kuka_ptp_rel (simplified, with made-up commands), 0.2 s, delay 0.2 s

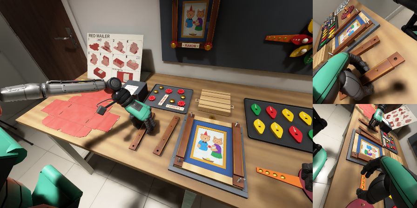R joints 100 83 -96 124 114 -59 -48, 386 -212 120, 0 0 -100, 17 99 0, 35, tips 15 22 124, 24 72 125, 7 72 125, -10 40 66, -21 39 60. L joints 98 82 -111 105 123 -54 -77, 409 302 15, 0 0 -100, -13 99 0, 34, tips 15 -22 124, 23 -71 126, 6 -72 126, -10 -40 66, -22 -39 59. Torso joints 225. Base. Head 30 35. Camera 140 44 481, 62 41 -67, 49 -87 -7

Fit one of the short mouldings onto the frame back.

L: GRIP(10.4)
L: SET_thumb({thumb_x 0.1, thumb_y -4.8, thumb_z -0.1})
L: SET_index({index_x 0.0, index_y 4.6, index_z 0.1})
L: SET_middle({middle_x 0.0, middle_y 4.3, middle_z 0.1})
